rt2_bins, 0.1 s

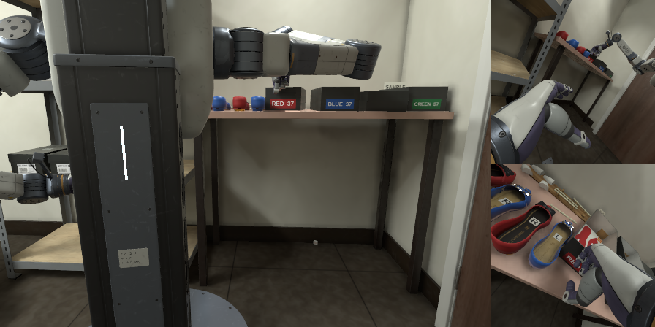R 523 -423 884, 2 -1 -100, 97 -26 2, 18, tips 17 22 107, 17 68 108, 6 43 74, -10 40 66, -22 39 60. L 236 123 627, -29 -93 -24, -87 36 -34, 96, tips 15 12 123, 21 -106 124, 4 -106 125, -13 -107 122, -28 -104 102. Base. Camera -609 -113 854, 96 -16 -21, -16 -99 0

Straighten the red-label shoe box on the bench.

0 128 128 128 128 128 128 199 128 128 128 128 129 128 128 128 128 128 128 128 128 128 128 128 128 128 128 128 128 0 128 128 128 128 128 128 128 128 128 128 128 128 128 128 128 129 128 129
